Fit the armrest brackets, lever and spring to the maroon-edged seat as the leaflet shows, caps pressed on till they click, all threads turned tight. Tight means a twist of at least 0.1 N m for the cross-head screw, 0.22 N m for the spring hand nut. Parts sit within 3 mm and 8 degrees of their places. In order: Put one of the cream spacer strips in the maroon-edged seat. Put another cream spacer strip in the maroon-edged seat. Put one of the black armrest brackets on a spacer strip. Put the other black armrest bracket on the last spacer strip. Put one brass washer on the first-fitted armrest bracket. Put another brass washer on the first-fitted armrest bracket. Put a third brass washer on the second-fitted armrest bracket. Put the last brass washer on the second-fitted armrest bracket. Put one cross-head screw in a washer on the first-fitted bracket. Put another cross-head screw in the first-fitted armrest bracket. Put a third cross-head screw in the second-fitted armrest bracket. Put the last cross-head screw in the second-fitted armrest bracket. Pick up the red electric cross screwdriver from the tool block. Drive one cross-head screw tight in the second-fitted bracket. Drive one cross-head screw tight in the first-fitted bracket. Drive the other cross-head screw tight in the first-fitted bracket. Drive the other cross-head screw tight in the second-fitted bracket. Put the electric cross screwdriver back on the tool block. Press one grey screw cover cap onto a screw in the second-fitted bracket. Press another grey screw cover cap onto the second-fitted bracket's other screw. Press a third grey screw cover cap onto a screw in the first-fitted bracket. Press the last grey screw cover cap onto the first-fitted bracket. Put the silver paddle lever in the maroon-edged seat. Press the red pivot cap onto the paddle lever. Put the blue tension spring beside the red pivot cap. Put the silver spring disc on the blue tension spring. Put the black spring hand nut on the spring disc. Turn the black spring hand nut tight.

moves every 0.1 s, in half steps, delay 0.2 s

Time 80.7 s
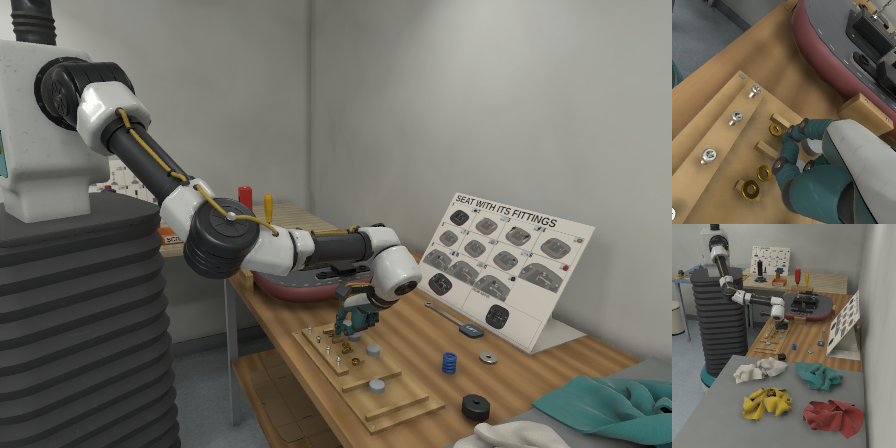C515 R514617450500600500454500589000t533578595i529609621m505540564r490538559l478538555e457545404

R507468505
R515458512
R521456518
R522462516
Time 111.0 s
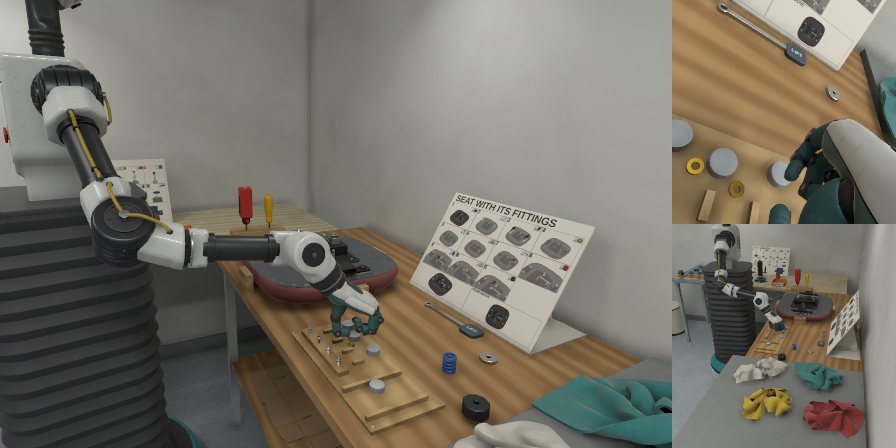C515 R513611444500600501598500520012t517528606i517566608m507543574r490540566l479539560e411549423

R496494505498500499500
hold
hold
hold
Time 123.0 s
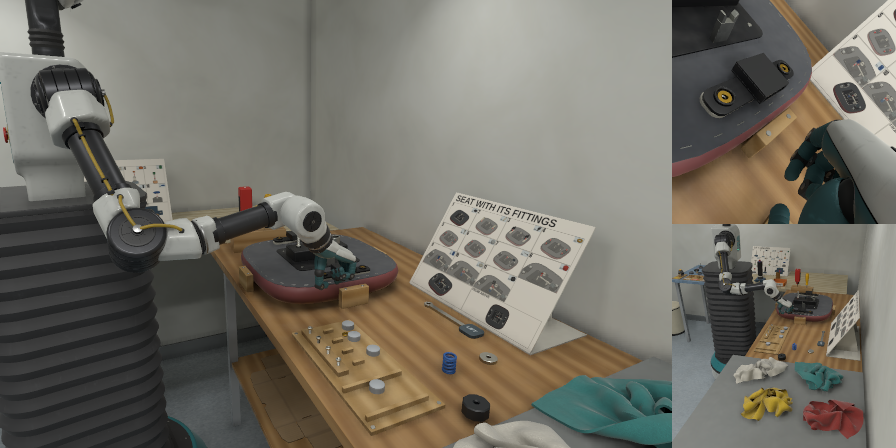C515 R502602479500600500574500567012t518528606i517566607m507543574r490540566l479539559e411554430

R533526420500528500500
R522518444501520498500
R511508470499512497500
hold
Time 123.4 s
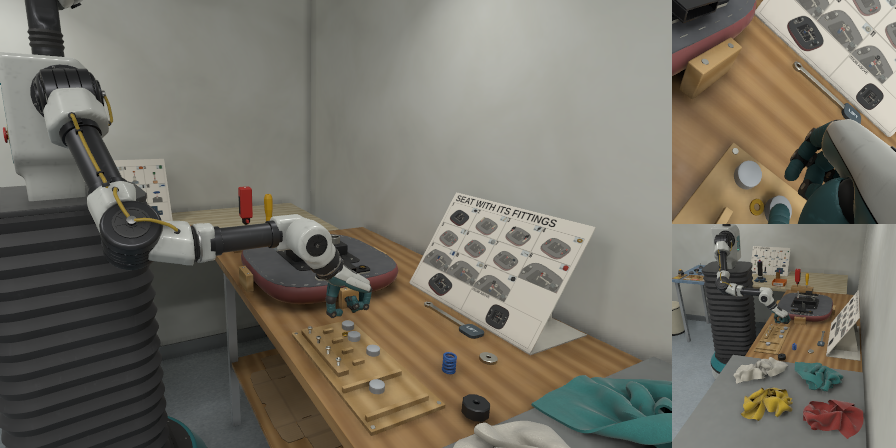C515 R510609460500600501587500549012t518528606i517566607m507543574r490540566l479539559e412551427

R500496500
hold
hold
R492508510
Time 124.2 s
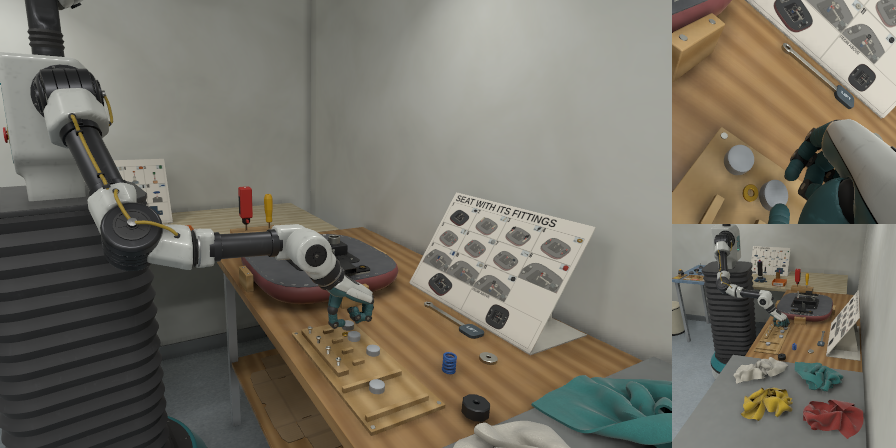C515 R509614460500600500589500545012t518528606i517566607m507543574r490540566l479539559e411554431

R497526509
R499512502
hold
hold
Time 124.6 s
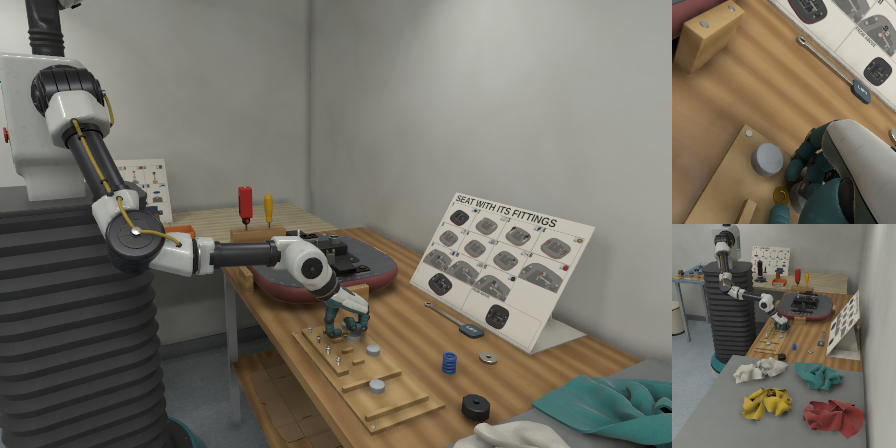C515 R508620463500600500590500544012t518528606i517566607m507543574r490540566l479539559e410557435

Rt500505501i500496501
hold
Rt500504500i501496500
Ri501495500
hold
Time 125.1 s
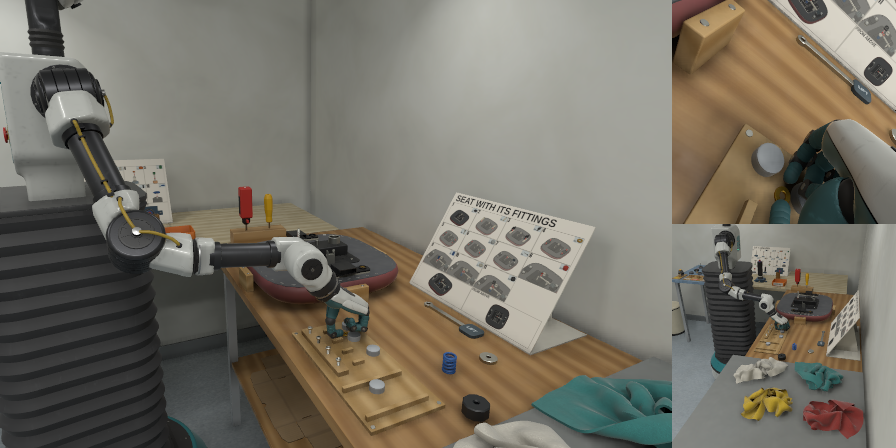C515 R508620463500600500590500544006t518533607i518562608m507543574r490540566l479539559e410557435

Rt500501500i500496501
Rt500499500i500499500
Rt500501498i500498498m500500498r500500498l500501499
R496498499t501503498i501497498m500500497r500500497l501500497
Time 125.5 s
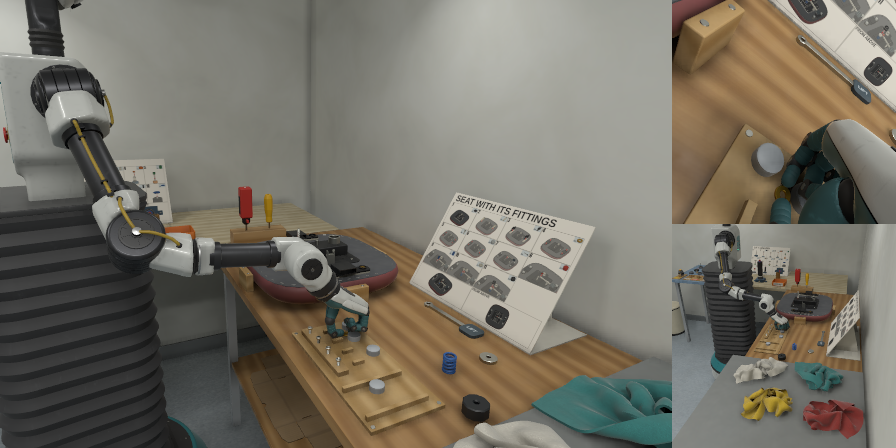C515 R508620463500600500590500544004t517533607i518559608m507543574r490540566l479539559e410557435

R497482501m500500497r500500497l501501497
R497464508t500504499i500496499m500500497r500500497
R489448536500490500500i500495498m500500497r500500497l501500498
R478440567500480500500t500504498m500500497r500500497l500500498
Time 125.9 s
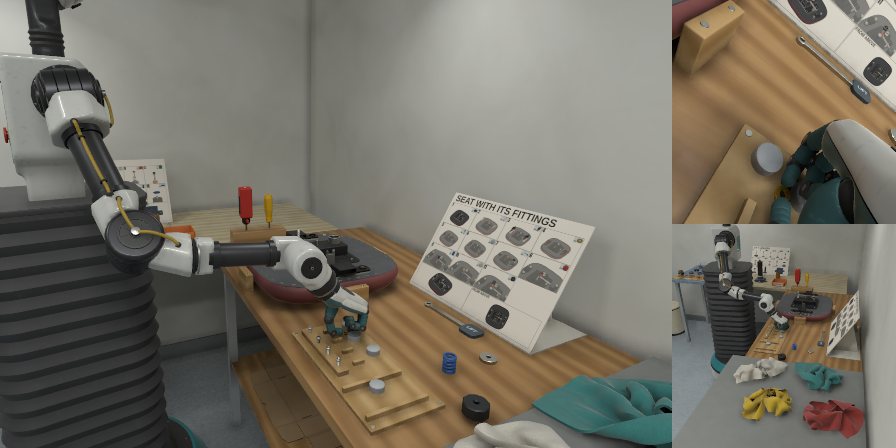C515 R508618463500600500590500544003t518533606i519559608m507544571r490540563l479540556e409557434

R471442592500474500500t500505498i501495498m500500497r500500497l500500498
R469446604500472500500
R468450607500470500500m500500497r500501497l500501498
R468450607500470500500
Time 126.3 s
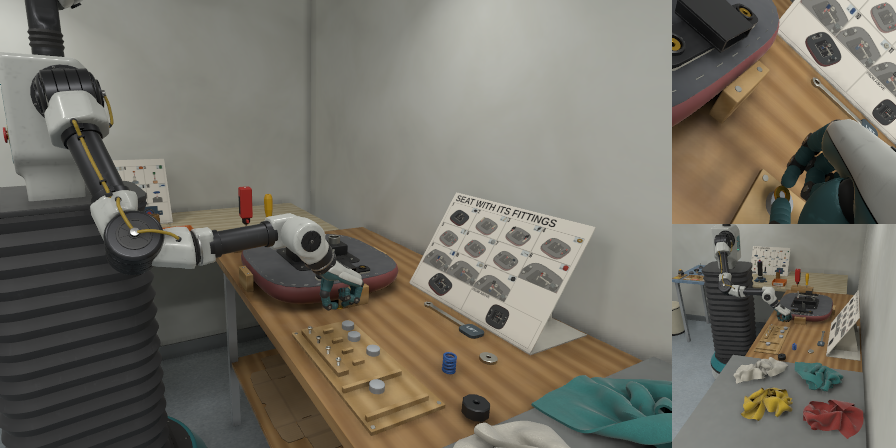C515 R503607480500600500582500558003t518533607i518559608m507544567r490540559l479540554e409559437

R468452606500470500500m500500497l500501498
R468456606500470500500m500501498r499501499l500501499
R465460609499468502500
R464460610499468502500
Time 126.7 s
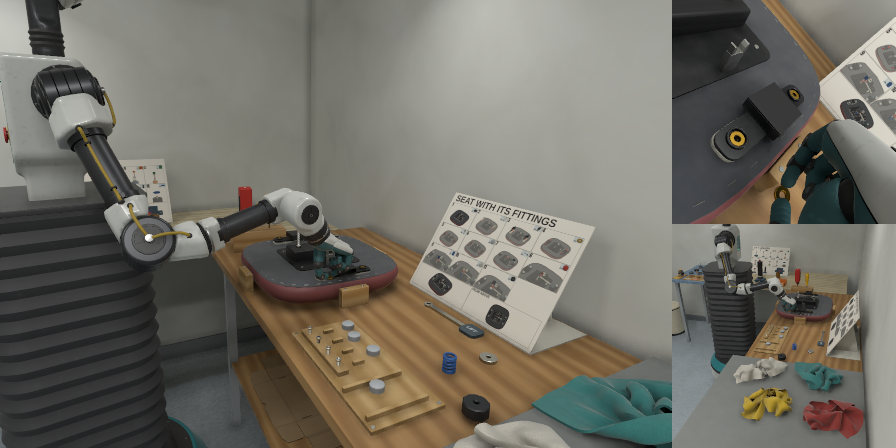C515 R497598501501600500568500574004t518533607i518559608m507544564r490541557l478541551e410563450

R466464611500468500500m500501499r500501499
R467466609500468500500
R464466610500468500500
R464464610502470501500
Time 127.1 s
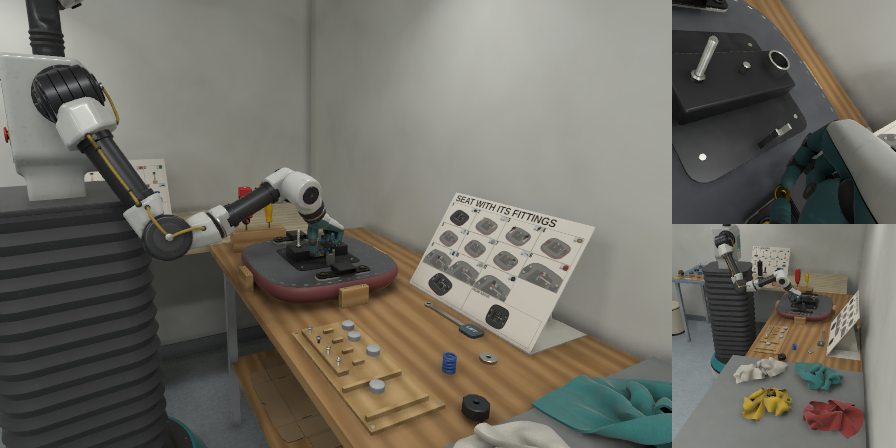C515 R491591524500600499549500587004t518533607i518559608m507545562r490542556l478541551e411565471

R465466609502470501500
R465466609500468500500
R464466610500468500500
R465470609500470500500
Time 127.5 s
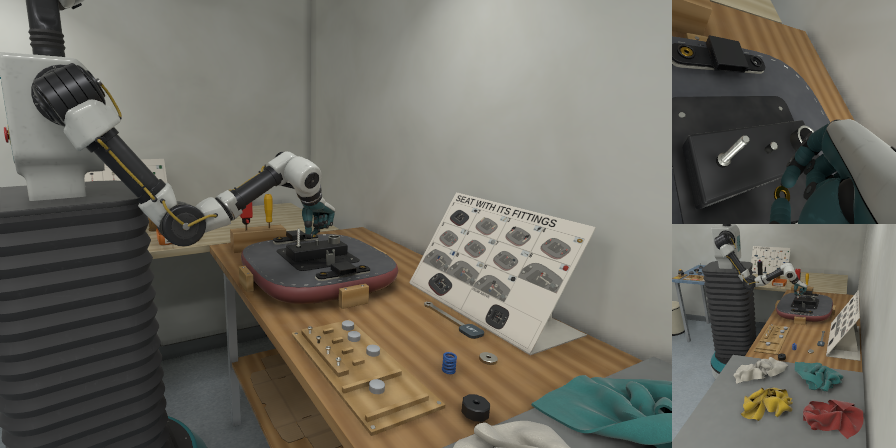C515 R484585546500600500528500596004t518533607i518559608m507545562r490543556l478541551e411561492

R466496607500470500500
R468526601500470500500
R468550595500472500500
R471554585501476498500
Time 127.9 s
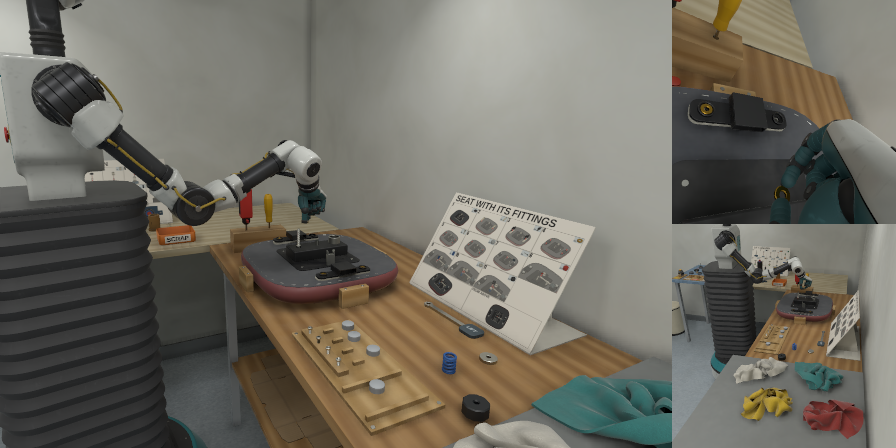C515 R478584568499600499507501600004t518533607i518559608m507545562r490543556l478541551e411552508

R476546568503482499500
R484530543503488499500
R493514519
hold
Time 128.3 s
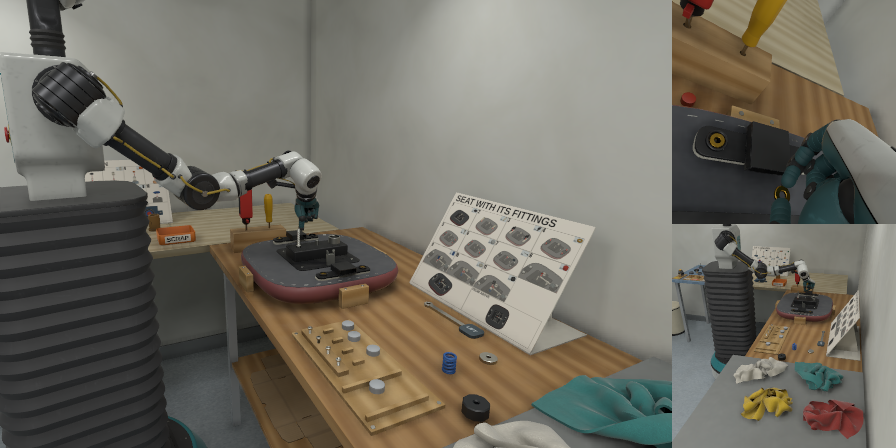C515 R474594582500600500493500600004t518533607i518559608m507545562r490543556l478541551e412546516

R497498501
hold
hold
hold
hold
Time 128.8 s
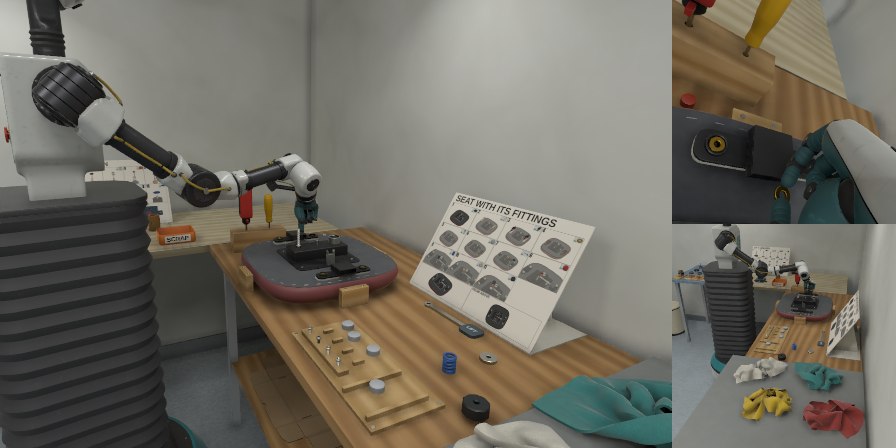C515 R473595583500600500492500600004t518533607i518559608m507545562r490543556l478541551e412545517

hold
R498498499
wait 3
B503498503
B511494510
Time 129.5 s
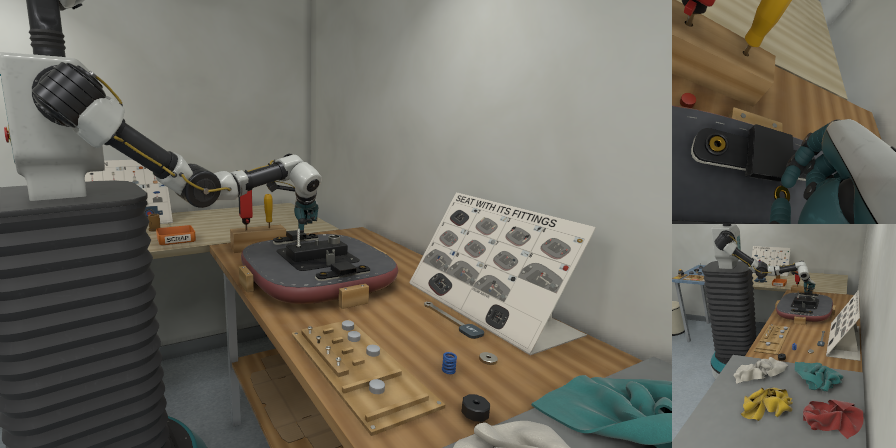C515 R473595583500600500492500600004t518533607i518559608m507545562r490543556l478541551e412545516

B521488519
R506500502 B530484528
B535481532
B534481531
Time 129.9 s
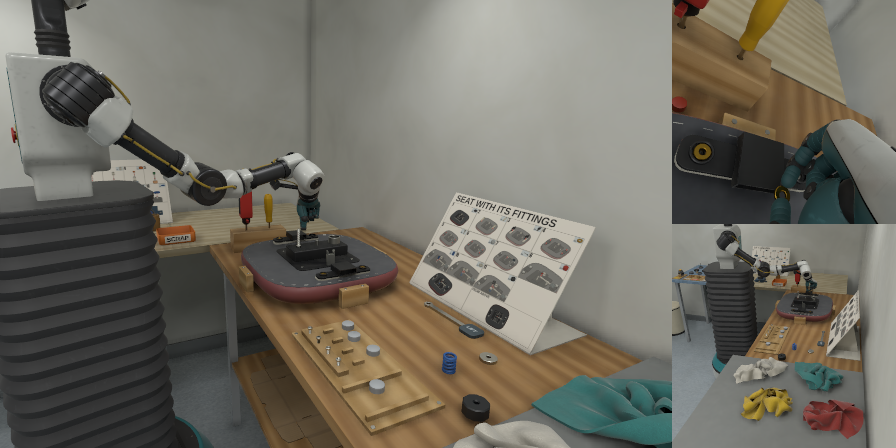C515 R477594591500600500487500599004t518533607i518559608m507545562r490543556l478541551e420545521

B528485525
Rt499504498i501494497 B518490517
hold
hold
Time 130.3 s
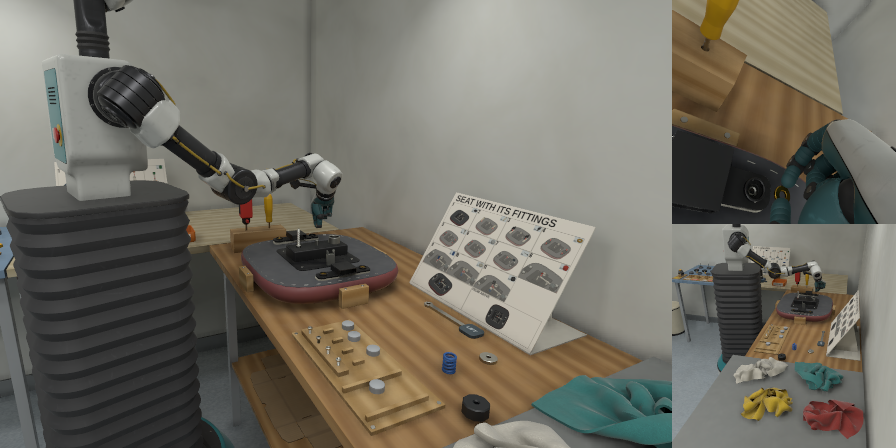C515 R486596603499600500480500598004t518533607i518559608m507545562r490543556l478541551e432546529

hold
hold
hold
hold
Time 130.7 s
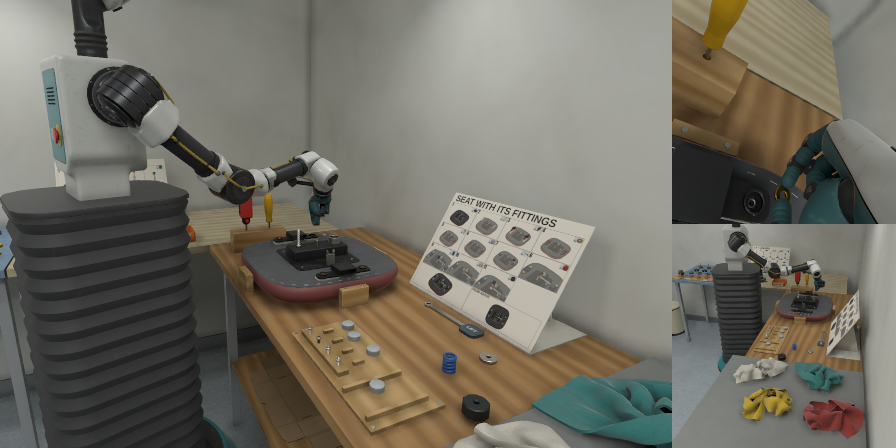C515 R484594603500600500480500598004t517533607i518559608m507545562r490543556l478541551e432546529

hold
hold
hold
hold
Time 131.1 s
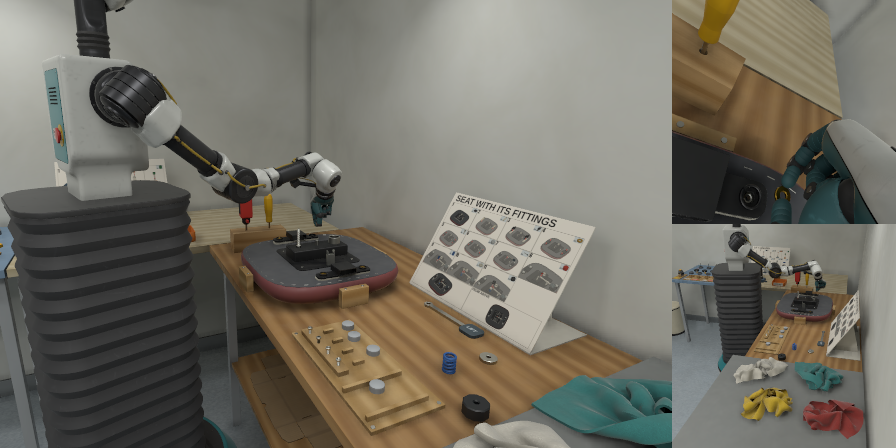C515 R485595603500600500480500598004t517533607i518559608m507545562r490543556l478541551e433545529

hold
R494506498
R489518496
R481528493
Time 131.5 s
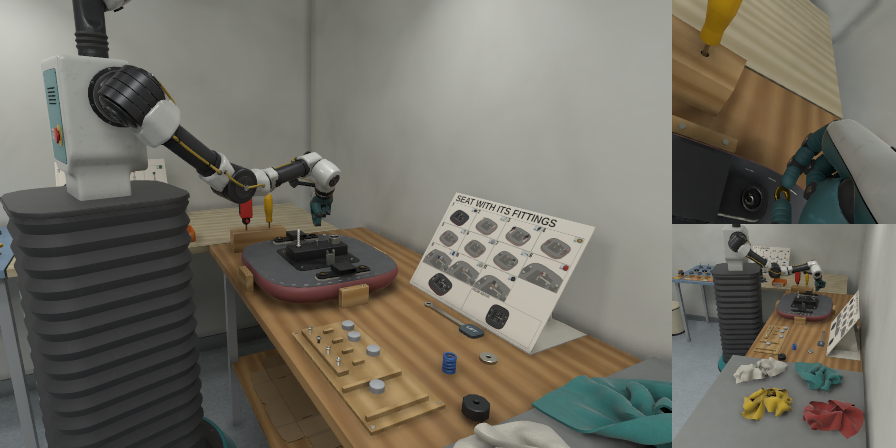C515 R485595603500600500480500598004t517533607i518559608m507545562r490543556l478541551e432546529

R481532495
R486526497
R492518497
R496508499
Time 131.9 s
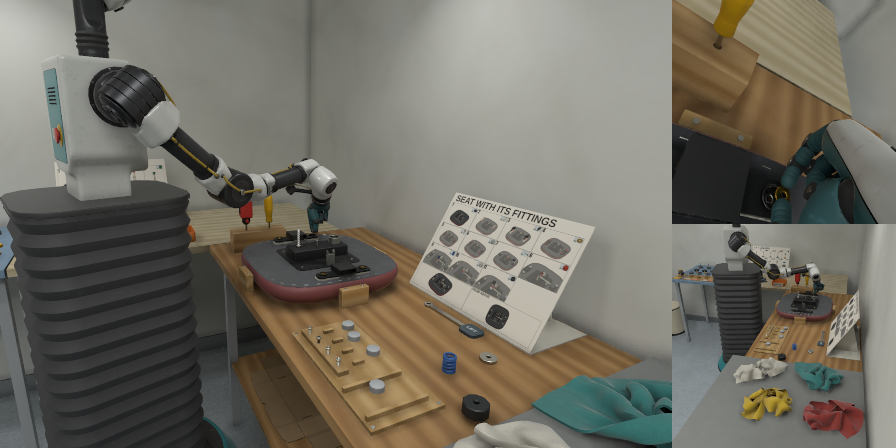C515 R482602602500600500480500598004t517533607i518559608m507545562r490543556l478541551e430548528

hold
hold
Rt501502499i501497499
Rt501500500i500499500
Rt500498500i500502500
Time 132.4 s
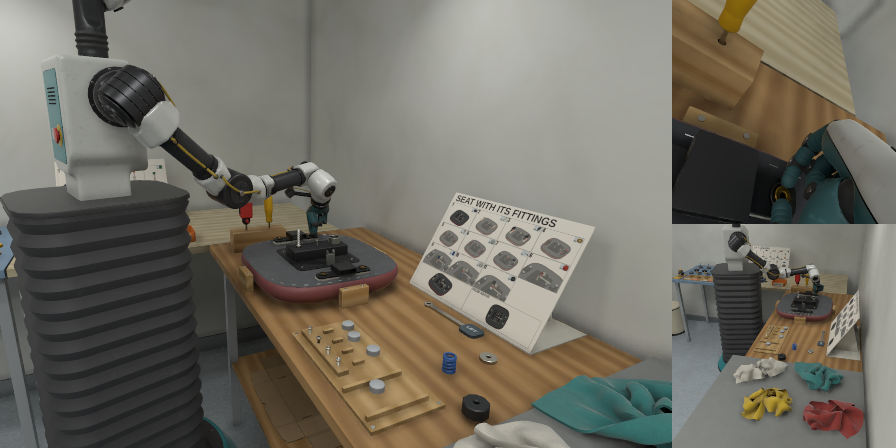C515 R482603602500600500480500598004t517533607i518559608m507545562r490543556l478541551e430548527

Rt499495501i499505500
Rt500493501i499508500m500499503r500499502l500499502
Rt500493501i499508500m500499506r500497503l500499504
Rt500495500i499503500r500498506l500499503
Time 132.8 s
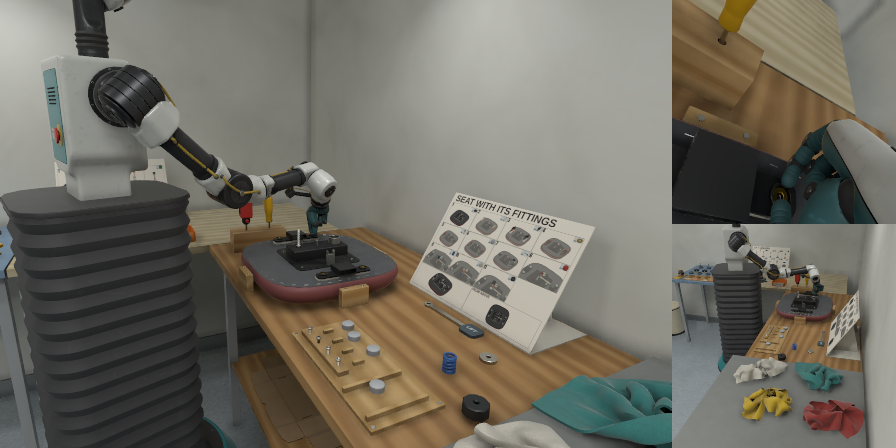C515 R482603602500600500480500598008t517530607i518562607m507545562r490542556l478541551e430548527

Rt500501499m499500506r500499504l501499505
R497492501i500499500m499500505
R497486501m500499505r500500502l501499504
R497480501r500500502l500500502
